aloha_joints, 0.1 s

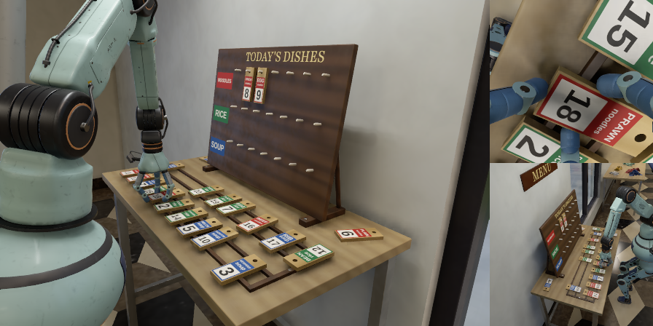R joints -47 36 119 -20 19 64, 257 318 783, 1 1 -100, 100 4 1, 48, tips 0 -30 145, 30 15 146, -29 15 145. Torso joints 253. Base. Camera -85 -668 1201, 54 79 -29, 82 -57 1
[-0.824, 0.627, 2.081, -0.353, 0.335, 1.112, 0.34, 0.000, -0.030, 0.145, 0.030, 0.015, 0.146, -0.029, 0.015, 0.145, 0.253, 0.000, 0.000, 0.000]

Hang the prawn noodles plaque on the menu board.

[-0.774, 0.500, 2.181, -0.334, 0.263, 1.043, 0.23, 0.000, -0.019, 0.141, 0.011, 0.007, 0.139, -0.010, 0.007, 0.139, 0.253, 0.000, 0.000, 0.000]
